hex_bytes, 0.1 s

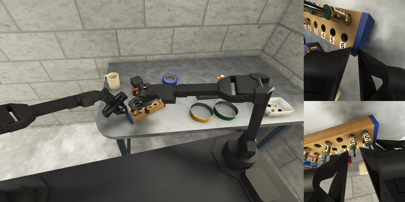R -60 546 496, -29 86 42, -83 0 -56, 25. L -150 601 507, 41 86 29, -71 51 -50, 15. Camera 658, 0 72 70, 100 0 0

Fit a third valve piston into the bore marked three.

8227F885B800800800A18800800800800800800C85
